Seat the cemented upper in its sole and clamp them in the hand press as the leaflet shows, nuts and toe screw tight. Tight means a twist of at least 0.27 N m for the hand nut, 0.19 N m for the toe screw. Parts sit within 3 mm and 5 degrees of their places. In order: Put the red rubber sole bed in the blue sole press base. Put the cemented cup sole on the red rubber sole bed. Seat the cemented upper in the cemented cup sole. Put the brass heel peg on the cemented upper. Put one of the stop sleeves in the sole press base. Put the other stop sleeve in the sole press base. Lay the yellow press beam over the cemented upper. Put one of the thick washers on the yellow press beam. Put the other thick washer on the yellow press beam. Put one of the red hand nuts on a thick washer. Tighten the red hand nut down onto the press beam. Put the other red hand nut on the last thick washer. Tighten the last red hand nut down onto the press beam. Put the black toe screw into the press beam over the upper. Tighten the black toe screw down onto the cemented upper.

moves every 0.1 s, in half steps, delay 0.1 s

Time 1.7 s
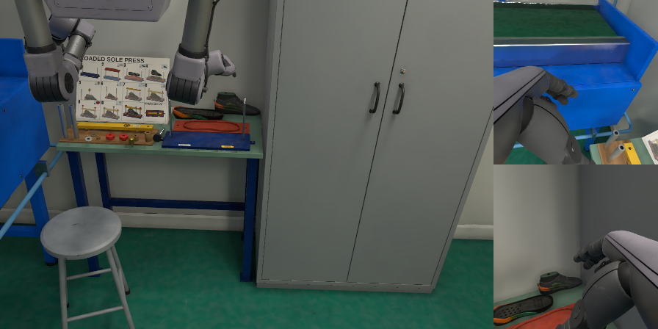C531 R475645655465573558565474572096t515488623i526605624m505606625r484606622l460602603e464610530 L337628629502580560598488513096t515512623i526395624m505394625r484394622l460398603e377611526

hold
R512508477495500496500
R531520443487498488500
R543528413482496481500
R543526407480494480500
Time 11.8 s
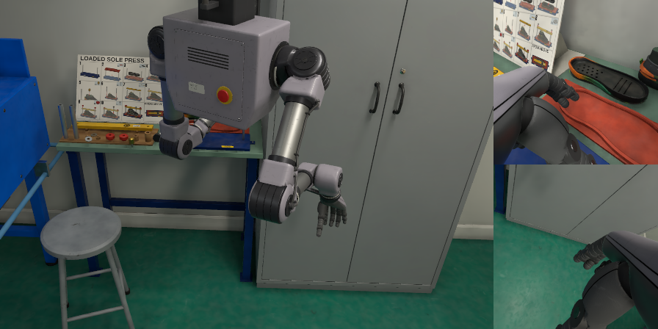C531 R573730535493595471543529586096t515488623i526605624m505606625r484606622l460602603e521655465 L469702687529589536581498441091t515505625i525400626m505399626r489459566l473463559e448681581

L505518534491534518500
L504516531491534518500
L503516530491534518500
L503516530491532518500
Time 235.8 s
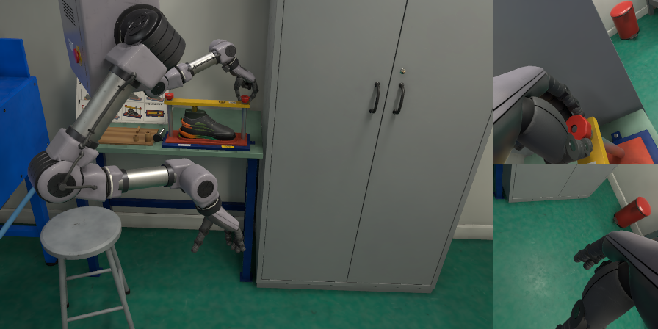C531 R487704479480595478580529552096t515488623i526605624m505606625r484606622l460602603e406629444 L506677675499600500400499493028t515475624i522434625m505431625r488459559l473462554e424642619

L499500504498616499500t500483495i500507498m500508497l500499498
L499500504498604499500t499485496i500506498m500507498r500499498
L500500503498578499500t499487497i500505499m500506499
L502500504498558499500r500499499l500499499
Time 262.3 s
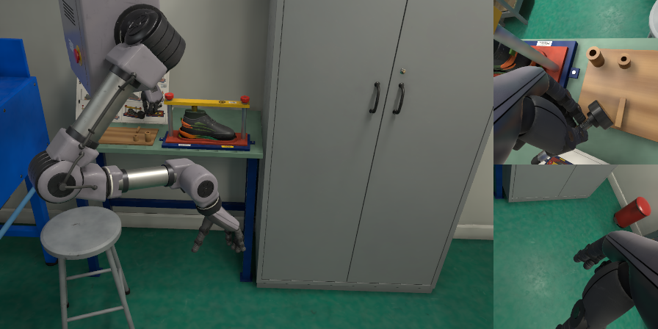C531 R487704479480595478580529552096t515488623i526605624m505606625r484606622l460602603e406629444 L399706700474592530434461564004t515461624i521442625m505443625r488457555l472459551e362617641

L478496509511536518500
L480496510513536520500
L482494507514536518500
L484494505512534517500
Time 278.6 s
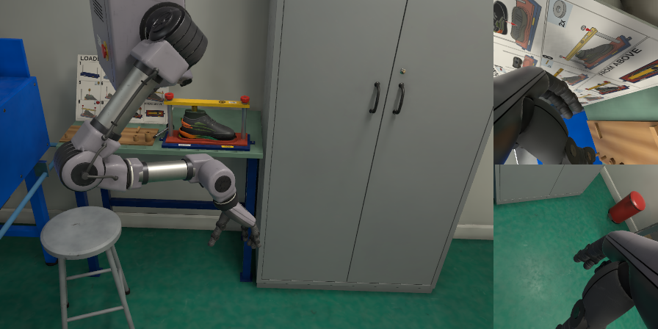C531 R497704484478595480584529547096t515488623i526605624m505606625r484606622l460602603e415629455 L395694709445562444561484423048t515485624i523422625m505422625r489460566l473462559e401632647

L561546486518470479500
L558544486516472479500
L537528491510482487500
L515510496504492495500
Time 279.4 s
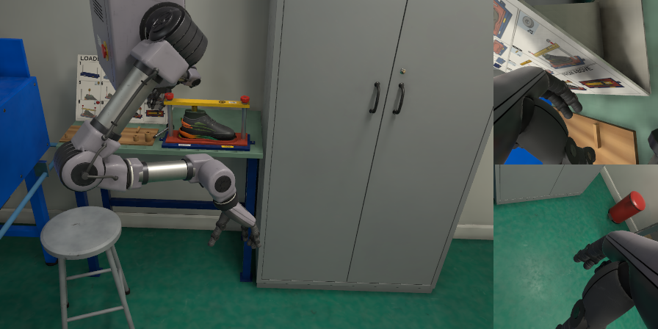C531 R497704484478595480584529547096t515488623i526605624m505606625r484606622l460602603e415629455 L409704706469576443575483436048t515485624i523422625m505422625r489460566l473462559e410634647

L576550482516468482500
L574546481515468484500
L545528487510480490500
L518512496
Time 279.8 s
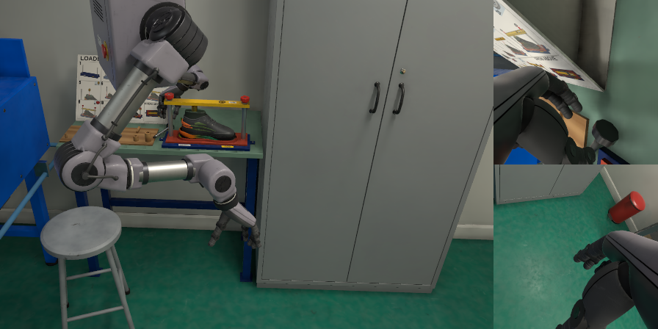C531 R497704484478595480584529547096t515488623i526605624m505606625r484606622l460602603e415629455 L424714702490584447585479451048t515485624i523422625m505422625r489460566l473462559e419635646

hold
hold
L500514497
L500530493
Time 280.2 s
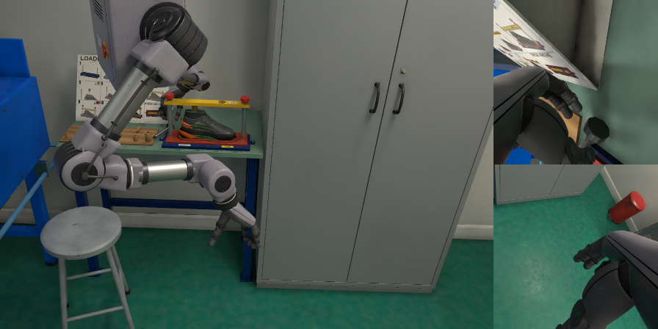C531 R497704484478595480584529547096t515488623i526605624m505606625r484606622l460602603e415629455 L424715702491585448585479452048t515485624i523422625m505422625r489460566l473462559e420636645

L500534490
L499530494
L498524496
L499522494
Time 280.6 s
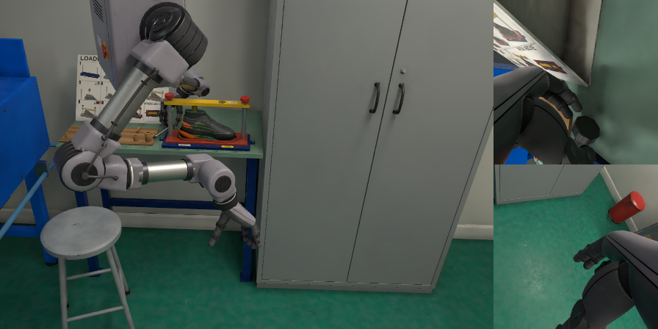C531 R497704484478595480584529547096t515488623i526605624m505606625r484606622l460602603e415629455 L424721701491584447585479452048t515485624i523422625m505422625r489460566l473462559e425636645

hold
hold
L501502498
Lt500498500i500501500m500502500
Lt500495500i500504500m500505500
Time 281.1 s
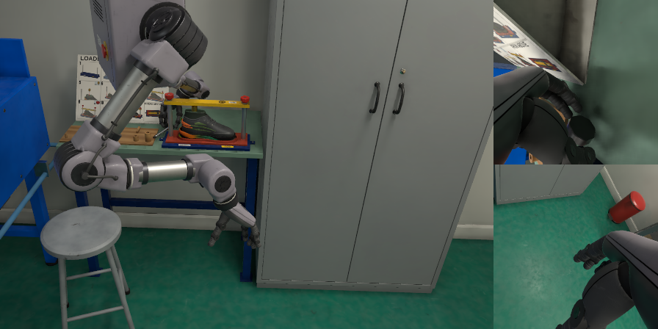C531 R497704484478595480584529547096t515488623i526605624m505606625r484606622l460602603e415629455 L424723700491585448585479452048t515485624i523423625m505422625r489460566l473462559e429635645

Lt500491500i499508500m500508500
Lt500489500i499510500m500510500
Lt501496499i500501500m500502499
Lt502485496i500507498m500506497r500500498l500500498
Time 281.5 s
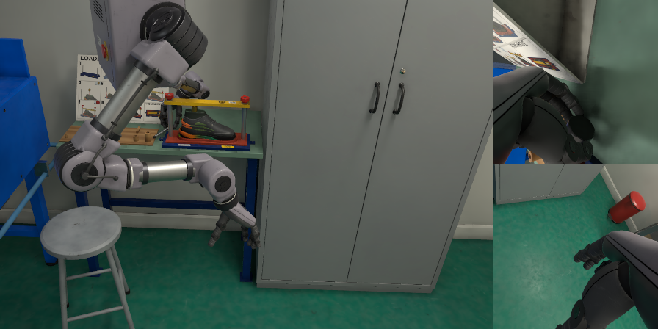C531 R497704484478595480584529547096t515488623i526605624m505606625r484606622l460602603e415629455 L424724700491585448585479452033t515478624i523429625m505430625r489460566l473462559e429635645

Lt503470490i499514496m500512495r500500497
Lt504464487i498519495m500516494l500500497
Lt503467487m500516494r500500497
Lt504465486i498521494m500518493r500500497l500500498
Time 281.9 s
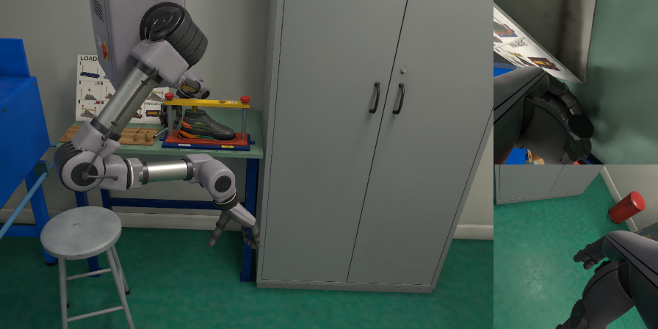C531 R497704484478595480584529547096t515488623i526605624m505606625r484606622l460602603e415629455 L424724700491585447585479452030t515474624i523429625m505430624r489460563l473462557e429635645

L499494502l500500498
L499482502m500519493r500500497l500500498
L499470502t505466487m500518494l500500498
L498464499t505468488i498519495m500517494r500499497l500499498
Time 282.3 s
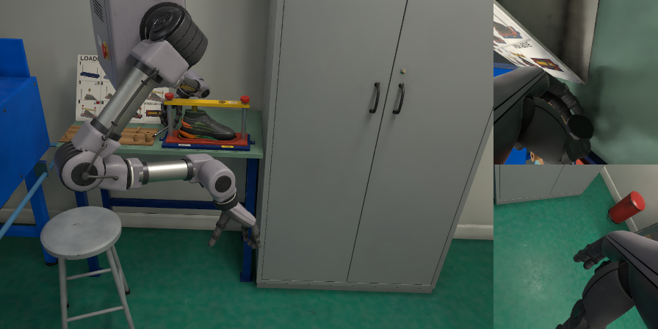C531 R498704484478595480584529547096t515488623i526605624m505606625r484606622l460602603e415629455 L424721700491585448585479452029t514474624i523429625m505430625r489460560l473462554e426636645

L500464500t505469489i499518495m500516494l500499498
L500476500t505471490i499517496m500515495r500499498l500499498
Lt504473491i499516496m500514495r500499498
Lt504475492i499515496m500513496r500499499l500499499
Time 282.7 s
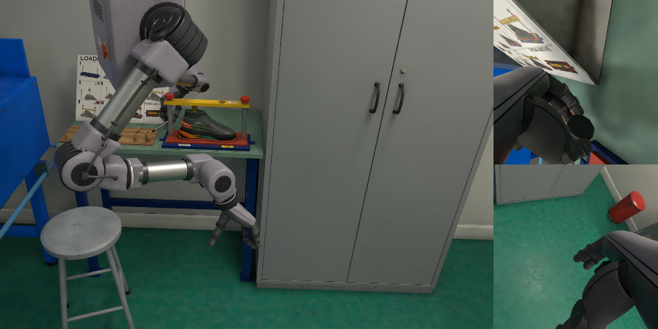C531 R497704484478595480584529547096t515488623i526605624m505606625r484606622l460602603e415629455 L424716700491585448585479452030t514475624i523429625m505430625r488459557l473461552e418637644

L501500498t503476492r500499499
Lt503477493m500512496l500499499
Li499514496
L503496502502502501500
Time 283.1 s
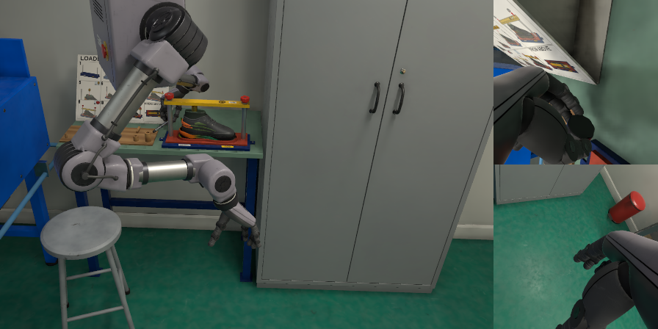C531 R497704484478595480584529547096t515488623i526605624m505606625r484606622l460602603e415629455 L424716700491585448585479452030t515475624i523429625m505431625r488458556l472460551e417637644

L516480515513506502500
L533460530526512505500t503475492i499514496m500512495
L546446532536516505500t504474491i499515496m500513495
L555444527536516502500
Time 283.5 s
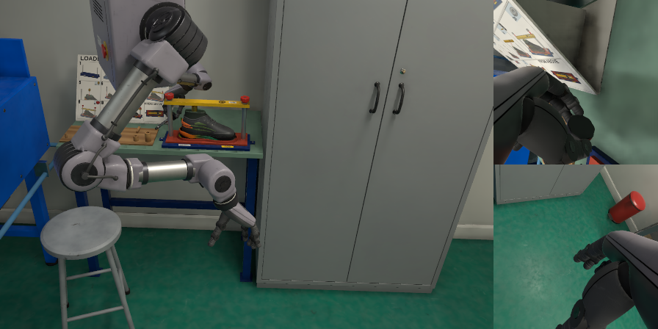C531 R497704484478595480584529547096t515488623i526605624m505606625r484606622l460602603e415629455 L428710704486590459583488445030t515475624i523430625m505431625r488457556l472460551e416638643

L560446517537516498500t504472491
L562444511536516495500
L568440503534518491500
L567440498532516487500
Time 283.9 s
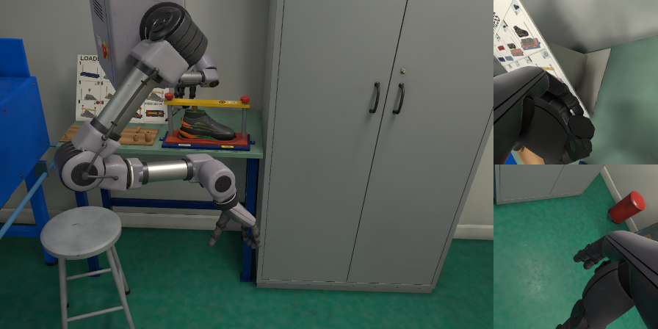C531 R497704484478595480584529547096t515488623i526605624m505606625r484606622l460602603e415629455 L441699709485598486576502435030t515475624i523430625m505431625r488457556l472460551e413641638

L569436492534516485500
L566438485533514483500
L567434478533514480500
L563434473531514478500
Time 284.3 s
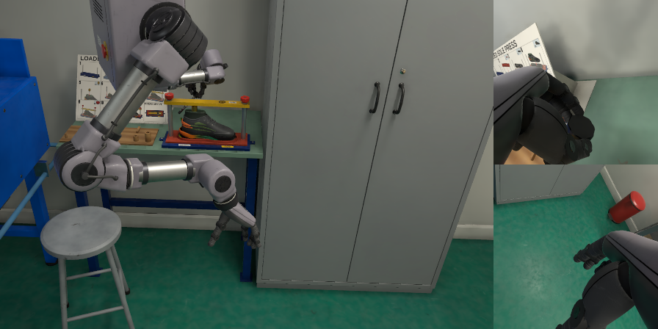C531 R497704484478595480584529547096t515488623i526605624m505606625r484606622l460602603e415629455 L455686708496599511569511428030t515475624i523430625m505431625r488457556l472460551e411644633

L560432470530512477500
L557432465529512474500t503473491
L553432460526510472500
L547430455527510470500
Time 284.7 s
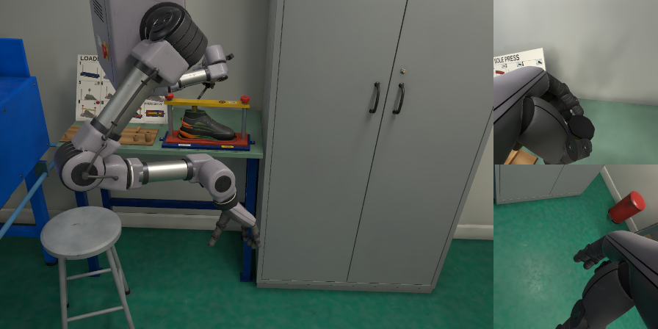C531 R497704484478595480584529547096t515488623i526605624m505606625r484606622l460602603e415629455 L468671702514594532564516425030t515475624i523430625m505431625r488457556l472460551e410648626

L541434453526508469500
L535436451524506468500
L530438447521502466500
L524446445521500466500
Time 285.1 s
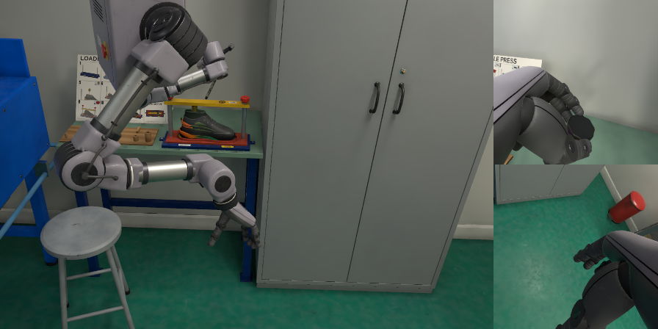C531 R497704484478595480584529547096t515488623i526605624m505606625r484606622l460602603e415629455 L477657693535582546564515425030t514475624i523430625m505431625r488457556l472460551e410651615

L517456440518496463500
L513468440515494464500
L507488448508492469500
L504502455506492472500
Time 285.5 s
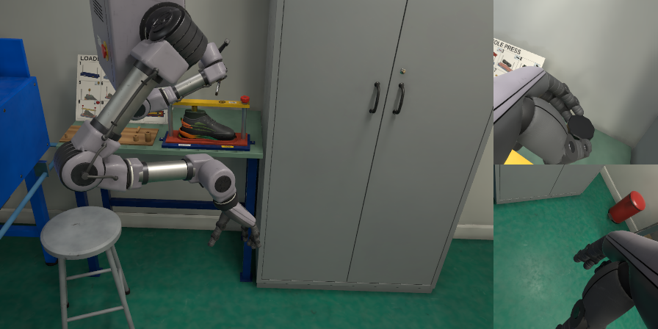C531 R497704484478595480584529547096t515488623i526605624m505606625r484606622l460602603e415629455 L481648681552564556569507428030t514475624i523430625m505431625r488457556l472460551e411655600

L501514466501492478500
L501516476500494487500
L502512487499498494500
L501504496500500497500
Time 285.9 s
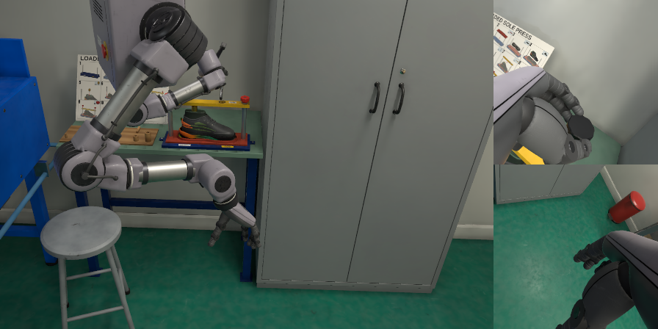C531 R497704484478595480584529547096t515488623i526605624m505606625r484606622l460602603e415629455 L482650675556557560573499432030t514475624i523430625m505431625r488457556l472460551e412655587

L500500500
hold
hold
hold
L500502500501500498500
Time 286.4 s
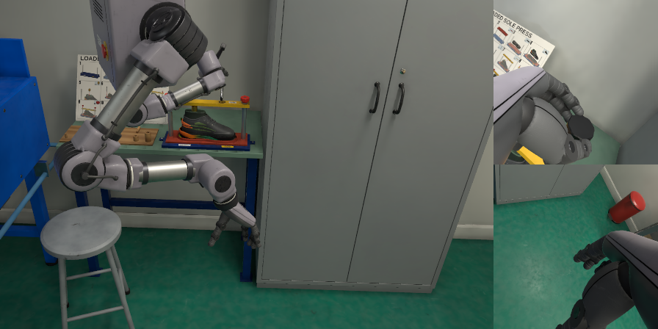C531 R497704484478595480584529547096t515488623i526605624m505606625r484606622l460602603e415629455 L482651674557556560573498432030t514475624i523430625m505431625r488457556l472460551e411655586

L499504502
L499506502502500497500
L500506500
L500508500
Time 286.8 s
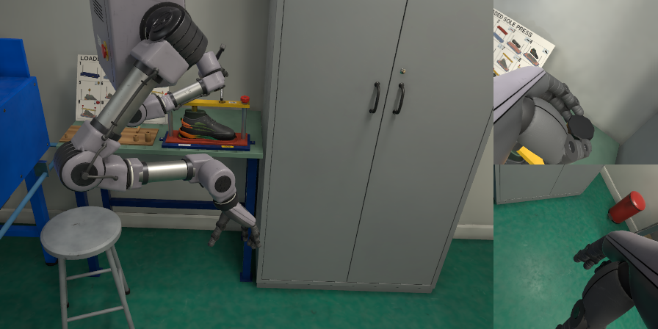C531 R497704484478595480584529547096t515488623i526605624m505606625r484606622l460602603e415629455 L482651675558555560573498432030t514475624i523430625m505431625r488457556l472460551e410655586

L500508500
L500510500
L500510500
hold
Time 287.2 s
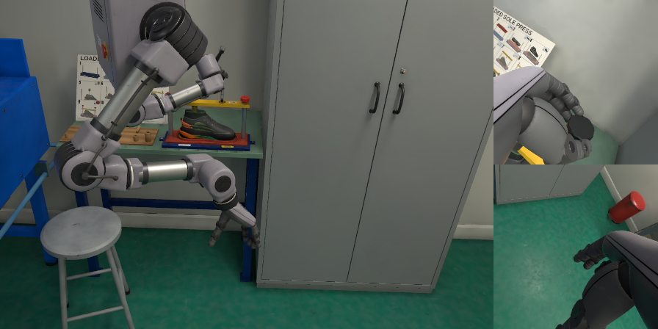C531 R497704484478595480584529547096t515488623i526605624m505606625r484606622l460602603e415629455 L482653675558555561573498432030t514475624i523430625m505431625r488457556l472460551e410655586

hold
L500500500
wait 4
L501498498
Lt505473491
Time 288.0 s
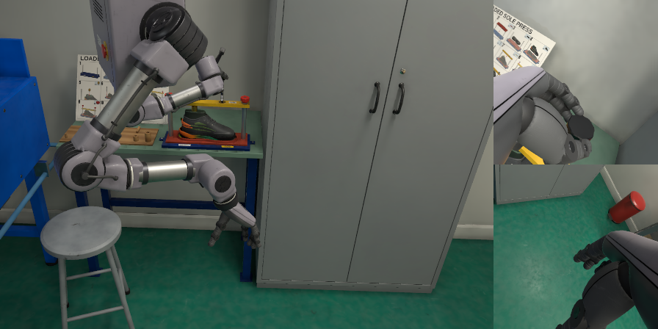C531 R497704484478595480584529547096t515488623i526605624m505606625r484606622l460602603e415629455 L482654674558555560573498432030t514475624i523430625m505431625r488457556l472460551e409655586

hold
hold
hold
L499502502
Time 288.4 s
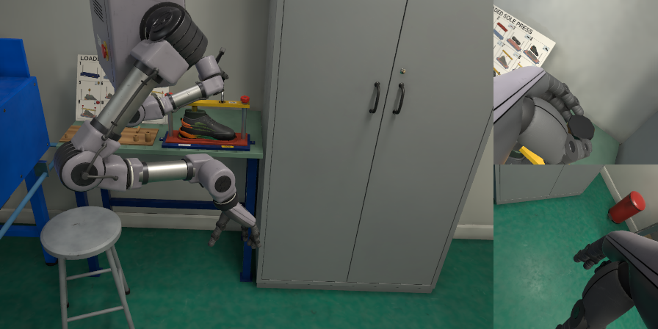C531 R497704484478595480584529547096t515488623i526605624m505606625r484606622l460602603e415629455 L482654674558555560573498432030t515475624i523430625m505431625r488457556l472460551e410655586

L499504502
L499510502
L500514500
L500522500
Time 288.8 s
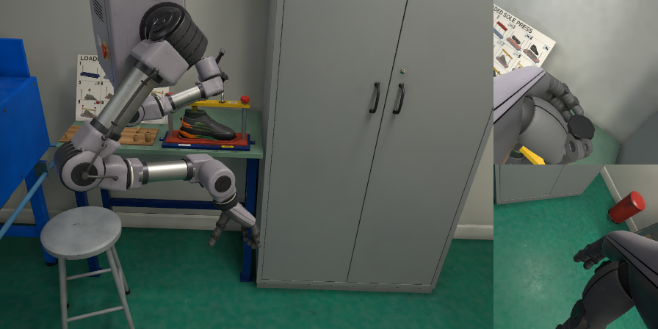C531 R497704484478595480584529547096t515488623i526605624m505606625r484606622l460602603e415629455 L482655675558555560573498432030t515475624i523430625m505431625r488457556l472460551e409655586

L500528500
L498542499
L498554499
L500562500
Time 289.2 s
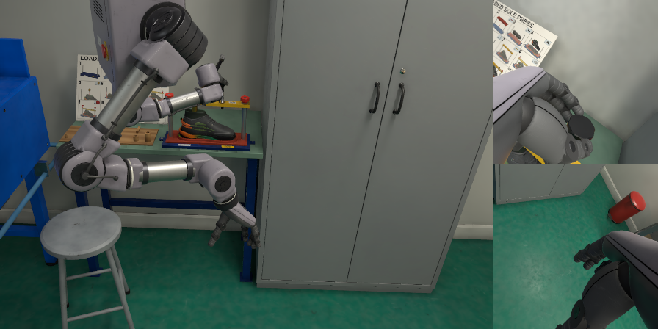C531 R497704484478595480584529547096t515488623i526605624m505606625r484606622l460602603e415629455 L482662675558555561573498432030t515475624i523430625m505431625r488457556l472460551e407655586

L500558500
L500548500
L498536499
L500524500
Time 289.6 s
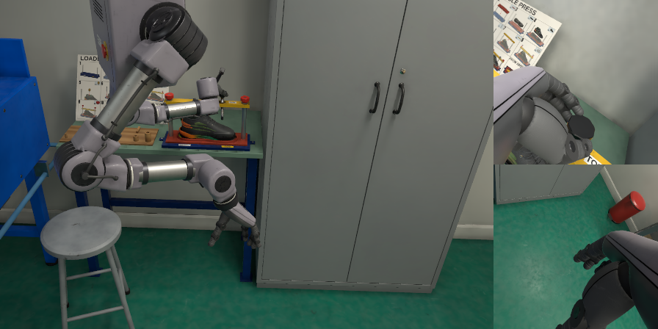C531 R497704484478595480584529547096t515488623i526605624m505606625r484606622l460602603e415629455 L482673675558554561573498432030t515475624i523430625m505431625r488457556l472460551e405654585

L500520500
L500512500
hold
hold
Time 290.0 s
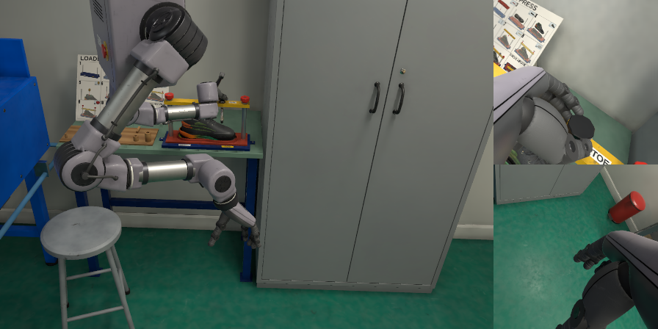C531 R497704484478595480584529547096t515488623i526605624m505606625r484606622l460602603e415629455 L482677675558555561573498432030t515475624i523430625m505431625r488457556l472460551e405654586

L500500500t502479494i499512497m500510496
Lt501493499i500504499m500503499
Lt500501500i500499500m500499500
hold
Li500499500m500499500
Lt500501500
Lt500503500i500497500m500497500
Lt500508500i501493500m500493500r500501503l500501502
Lt500506500r500502506l501502505
Li500497500m500496500r500503507l501503506
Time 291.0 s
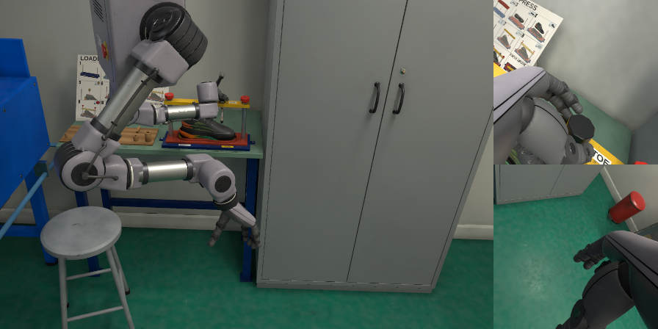C531 R497704484478595480584529547096t515488623i526605624m505606625r484606622l460602603e415629455 L482677675558555560573498432043t515482624i523423625m505424625r488458557l472461552e405654586

Li500501500r500501506l500501505
Lr500500504l500500504
Lr500500503
Lr500500502l500500502
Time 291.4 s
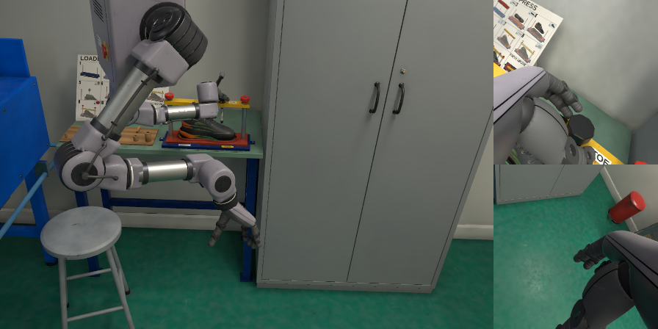C531 R497704484478595480584529547096t515488623i526605624m505606625r484606622l460602603e415629455 L482677675558555560573498432047t515484624i523422625m505422625r489460564l473462558e405654586

hold
hold
L490472490
L483448482t500502500i500498500m500498500
L490448487494500511500
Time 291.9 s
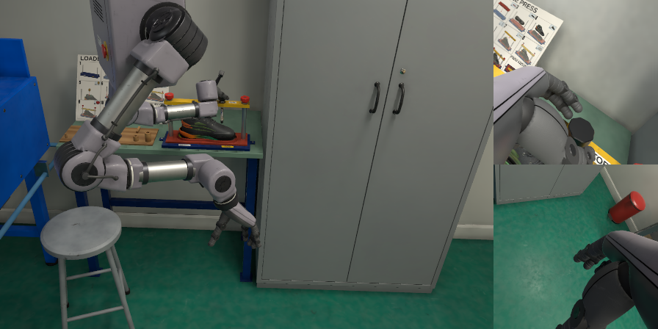C531 R498704484478595480584529547096t515488623i526605624m505606625r484606622l460602603e415629455 L480673673558555560573498432047t515484624i523423625m505422625r489460566l473463559e404654585

L503466500490498523500m500499500
L514478508486500529500
L514486508480502533500
L511492508479504534500
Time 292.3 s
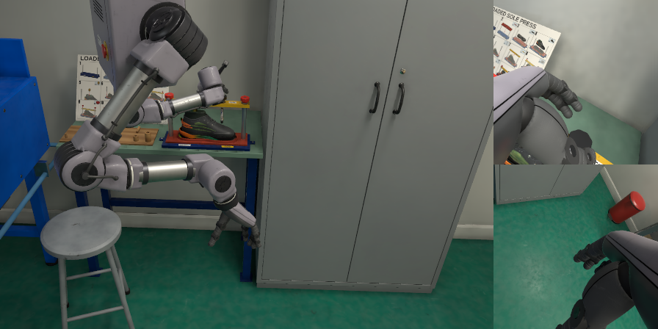C531 R498704484478595480584529547096t515488623i526605624m505606625r484606622l460602603e415629455 L481667673549568555573504432050t515486624i523421625m505421625r489460566l473463559e409655584

L510494507479506532500
L508496509477506530500
L507498508477506530500
L508498509478508529500
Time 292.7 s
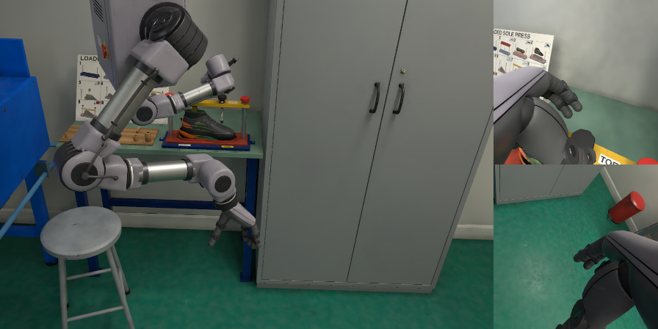C531 R497704484478595480584529547096t515488623i526605624m505606625r484606622l460602603e415629455 L482667674533585542569508428050t515486624i523421625m505421625r489460566l473463559e419655591

L508500506477510528500
L507500508474512528500
L505502506475512526500
L505502506475512524500
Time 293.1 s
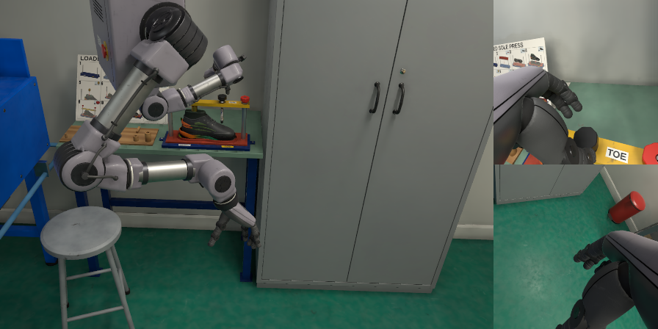C531 R497704484478595480584529547096t515488623i526605624m505606625r484606622l460602603e415629455 L483667675518595524561508421050t515486624i523421625m505421625r489460566l473463559e426655599

L505502506473514522500
L507502508473516522500
L504504508474514521500
L502504504482510514500
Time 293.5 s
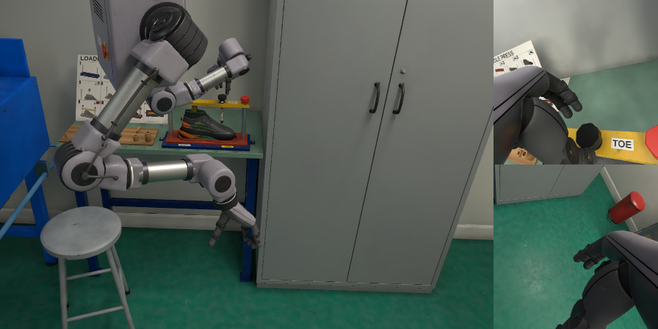C531 R497704484478595480584529547096t515488623i526605624m505606625r484606622l460602603e415629455 L483668675504600505552502415050t515486624i523421625m505421625r489460566l473463559e432653607

hold
hold
hold
L500514500
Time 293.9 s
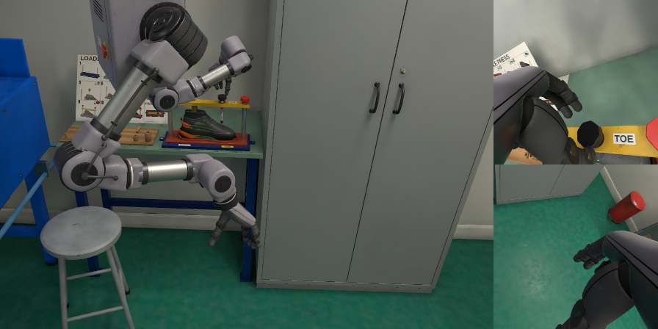C531 R497704484478595480584529547096t515488623i526605624m505606625r484606622l460602603e415629455 L483668675500600499549500413050t515486624i523421625m505421625r489460566l473463559e434651611

L500528500
L498538499
L500534500
L500522500
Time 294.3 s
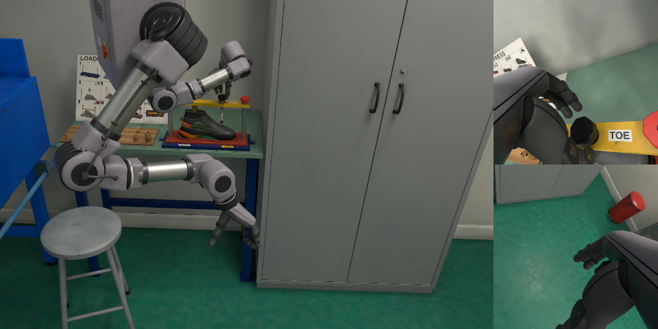C531 R497704484478595480584529547096t515488623i526605624m505606625r484606622l460602603e415629455 L483674675500600499549500413050t515486624i523421625m505421625r489460566l473463559e433652609

hold
L500502500
Lt500498500i500502500m500502500
L500500500t500494500i500505500m500505500
Lt500491500i499508500m500509500
Lt500489500i499510500m500510500
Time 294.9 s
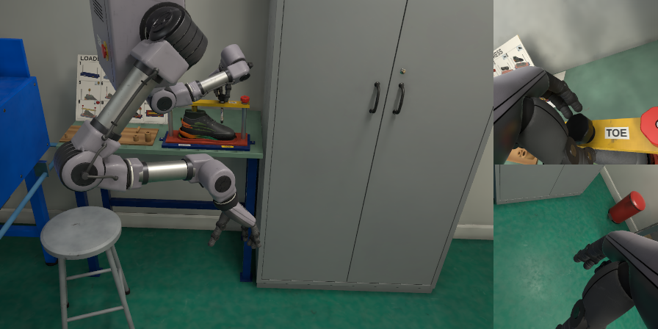C531 R497704484478595480584529547096t515488623i526605624m505606625r484606622l460602603e415629455 L483676675500600500549500413049t515485624i523422625m505422625r489460566l473463559e432652609

Lt500496500i500502500m500502500
Lt501485496i499507498m500507497r500500498l500500498
Lt503472490i499513496m500513494r500500497
Lt504465486i499518495m500517493l500500497
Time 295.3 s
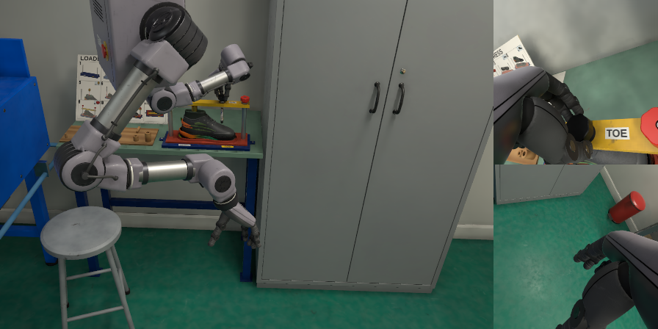C531 R497704484478595480584529547096t515488623i526605624m505606625r484606622l460602603e415629455 L483676676500600500549500413032t515476624i523429625m505429625r489460566l473463559e432652609

Lt503474491i499513496m500513495r500500497
Lt502477493i499513497m500513496r500500497l500500498
L499500502t502478493l500500498
Lt502479494i499512498m500512497r500500497l500500498
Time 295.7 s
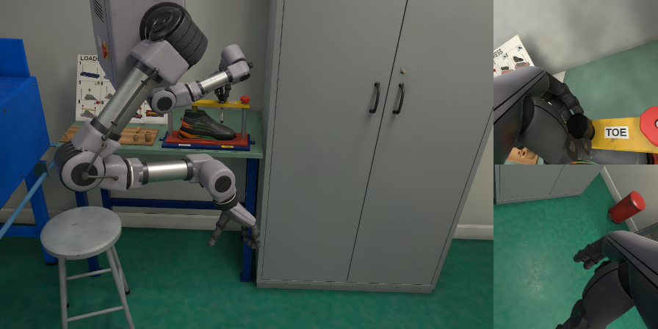C531 R497704484478595480584529547096t515488623i526605624m505606625r484606622l460602603e415629455 L483676675500600500549500413029t515474624i523430625m505430625r489460562l473463556e432652609

Lt502480495i499511498m500511497l500500498
L500502500t502482495i499510498m500510497r500499497l500499498
Lt501483495i499508498m500509497l500499498
Lt501485496i500507498m500507498r500499498l500499498
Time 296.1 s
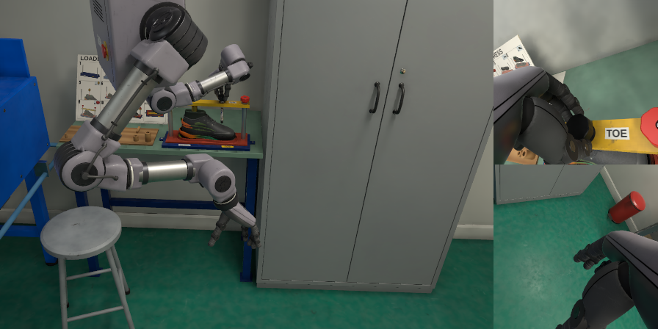C531 R497704484478595480584529547096t515488623i526605624m505606625r484606622l460602603e415629455 L483676676500600500550500413030t515475624i522431625m505430625r488459558l473462553e432652609

Lt501484496m500508497r500499499
L500502500500506500500t502480495i499509498m500509497r500499499l500499499
L501502498500542500500t502476493i499512497m500512496r500499499
L501502498500580500500t502475492r500499499l500499499
L498502499500604500500t503474492i499513497m500514496l500499499
